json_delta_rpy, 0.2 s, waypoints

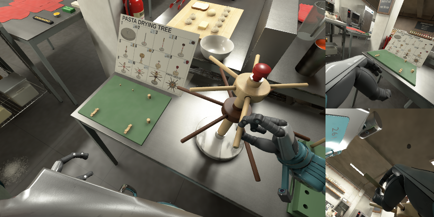R 336 -92 319, 21 97 -12, 4 11 99, 0, tips 18 35 106, 19 56 108, 7 44 63. L 202 324 61, 60 -62 -50, -71 -70 1, 54, tips 15 -12 124, 21 -81 125, 4 -81 125. Base. Camera 113 19 635, 56 16 -81, 27 -96 0

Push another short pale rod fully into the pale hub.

{"right": {"position": {"x": 14.2, "y": -2.3, "z": 0.0}, "rotation": {"roll": -0.1, "pitch": 0.0, "yaw": -0.1}, "thumb": {"thumb_x": 0.9, "thumb_y": 6.9, "thumb_z": -3.2}, "index": {"index_x": 0.8, "index_y": -6.5, "index_z": -3.8}, "middle": {"middle_x": 0.0, "middle_y": 0.0, "middle_z": -0.1}}, "left": {"position": {"x": 0.0, "y": 0.0, "z": -0.1}, "thumb": {"thumb_x": 0.3, "thumb_y": -0.3, "thumb_z": 0.0}, "middle": {"middle_x": 0.1, "middle_y": -0.3, "middle_z": 0.0}}}
